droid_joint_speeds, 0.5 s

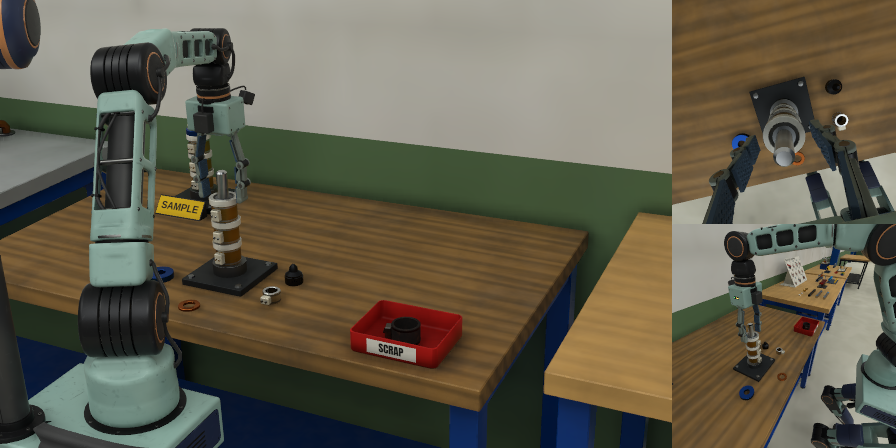R joints -26 27 -13 74 6 79 15, 548 162 189, 0 0 -100, -2 -100 0, 74. Torso joints 218. Base. Camera -905 -821 818, 82 42 -38, 44 -90 -4

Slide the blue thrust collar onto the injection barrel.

[-0.08, -0.01, 0.03, -0.38, -0.02, 0.39, 0.14, 0.46, 0.000, 0.000, 0.000, 0.000]
